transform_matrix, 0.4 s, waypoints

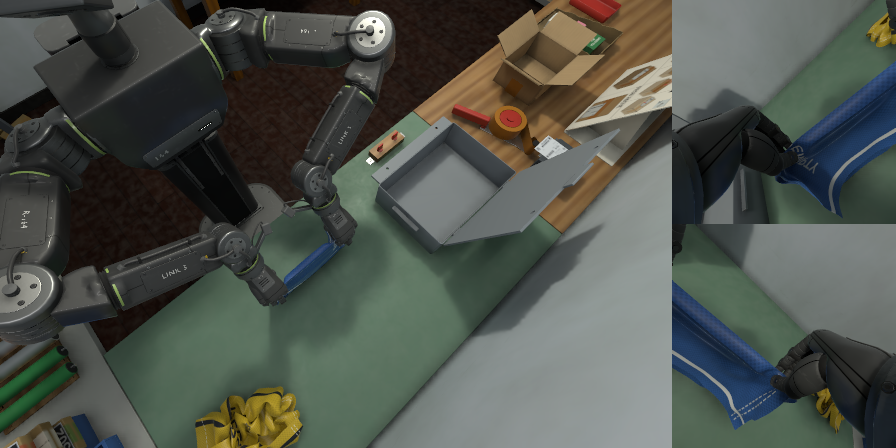R 507 -57 188, -2 0 -100, 100 1 -2, 1, tips 15 31 104, 17 45 105, 3 45 105, -11 41 102, -23 41 92. L 507 129 188, -2 0 -100, -100 -1 2, 0, tips 15 -31 104, 17 -44 106, 3 -43 104, -11 -39 103, -23 -40 92. Base. Camera 690 -35 951, -26 23 -94, 67 74 -1
right matrix: -0.006 1.000 -0.023 0.507 1.000 0.006 0.000 -0.057 0.000 -0.023 -1.000 0.188; gripper: 0.001; thumb: 0.015 0.031 0.104; index: 0.017 0.045 0.105; middle: 0.003 0.045 0.105; ring: -0.011 0.041 0.102; little: -0.023 0.041 0.092
left matrix: 0.007 -1.000 -0.024 0.507 -1.000 -0.007 0.002 0.129 -0.002 0.024 -1.000 0.188; gripper: 0.000; thumb: 0.015 -0.031 0.104; index: 0.017 -0.044 0.106; middle: 0.003 -0.043 0.104; ring: -0.011 -0.039 0.103; little: -0.023 -0.040 0.092
base: 0.000 0.000 0.000

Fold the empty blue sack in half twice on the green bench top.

right matrix: -0.005 1.000 0.009 0.497 1.000 0.005 0.000 -0.058 0.000 0.009 -1.000 0.148; gripper: 0.000; thumb: 0.014 0.039 0.101; index: 0.017 0.040 0.103; middle: 0.003 0.043 0.104; ring: -0.011 0.040 0.102
left matrix: 0.008 -1.000 0.009 0.499 -1.000 -0.007 0.003 0.129 -0.003 -0.009 -1.000 0.149; thumb: 0.014 -0.039 0.101; index: 0.017 -0.039 0.103; middle: 0.003 -0.042 0.104; ring: -0.010 -0.038 0.102
